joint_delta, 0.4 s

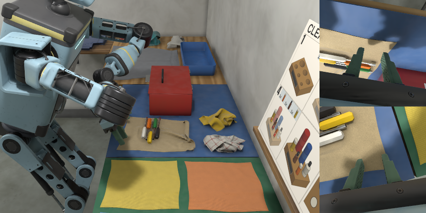R joints 105 33 -124 142 -147 88 -53, 320 -153 36, 41 -4 -91, -12 -99 -1, 36. L joints 106 12 -120 133 -142 88 -53, 323 38 39, 47 -5 -88, 8 100 -1, 35. Torso joints 434. Base. Camera 473 -1208 769, 0 87 -48, 100 0 0

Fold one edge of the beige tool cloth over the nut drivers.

R498496485509475504490500 L497493493496487503501500 B500500500
